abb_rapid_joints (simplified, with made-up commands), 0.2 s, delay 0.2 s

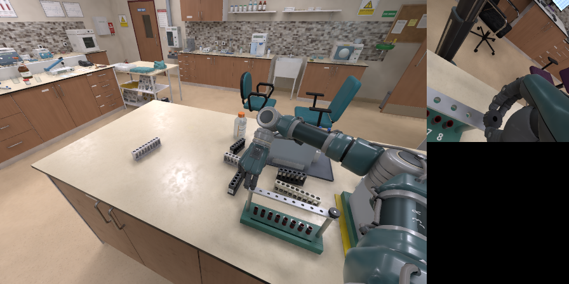R joints 74 77 -74 91 122 -97 -105, 416 -356 198, 5 2 -100, -50 87 -1, 20, tips 15 28 124, 24 63 126, 7 62 125, -10 43 56, -22 42 51. Torso joints 899. Base. Head -29 35. Camera 130 -48 657, 71 -39 -58, -48 -88 0
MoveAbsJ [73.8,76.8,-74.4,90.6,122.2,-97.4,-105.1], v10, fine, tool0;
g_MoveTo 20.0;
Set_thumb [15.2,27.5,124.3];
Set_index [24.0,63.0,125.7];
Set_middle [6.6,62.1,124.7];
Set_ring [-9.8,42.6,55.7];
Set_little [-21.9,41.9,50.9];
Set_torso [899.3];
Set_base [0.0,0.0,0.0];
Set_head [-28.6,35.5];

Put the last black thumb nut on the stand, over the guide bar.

MoveAbsJ [72.9,76.7,-74.6,90.2,121.9,-96.6,-106.0], v20, fine, tool0;
g_MoveTo 4.8;
Set_thumb [16.9,36.9,122.2];
Set_index [22.2,55.9,123.7];
Set_middle [6.6,60.0,123.9];
Set_ring [-10.0,42.4,56.2];
Set_little [-21.6,41.9,51.1];
Set_base [0.1,0.0,0.0];
Set_head [-28.5,35.4];
